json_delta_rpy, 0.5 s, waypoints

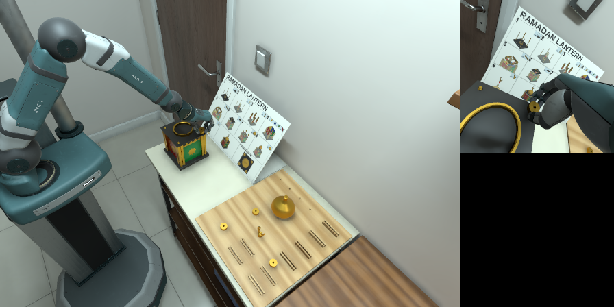R 190 563 162, -12 6 -99, 43 90 0, 15, tips 12 31 123, 25 62 125, 6 61 124. Base. Camera 826 -14 943, -43 52 -73, 75 66 3

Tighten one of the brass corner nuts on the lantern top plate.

{"arm": {"position": {"x": 0.8, "y": -0.3, "z": 0.3}, "rotation": {"roll": 6.9, "pitch": 14.5, "yaw": -18.2}, "grip": 0.01, "thumb": {"thumb_x": 9.8, "thumb_y": 24.9, "thumb_z": -9.6}, "index": {"index_x": -3.1, "index_y": -12.8, "index_z": -4.8}, "middle": {"middle_x": -0.7, "middle_y": -12.0, "middle_z": -5.7}}}
